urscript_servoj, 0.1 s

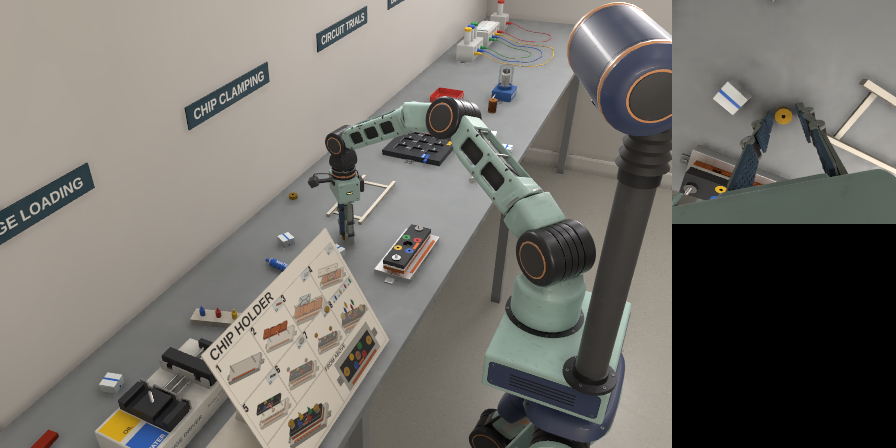R joints 37 62 26 62 -27 61 -55, 616 -260 23, -1 0 -100, 70 -71 0, 44. Torso joints 389. Base. Camera -97 1028 1011, 42 -73 -55, -88 -48 -4
servoj([0.6438, 1.0823, 0.4609, 1.0906, -0.4715, 1.0710, -0.9546])
rq_move(174)
set_torso([0.389])
set_base([0.000, 0.000, 0.0000])

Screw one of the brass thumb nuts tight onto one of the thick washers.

servoj([0.6511, 1.0779, 0.4658, 1.1020, -0.4709, 1.0596, -0.9642])
rq_move(218)
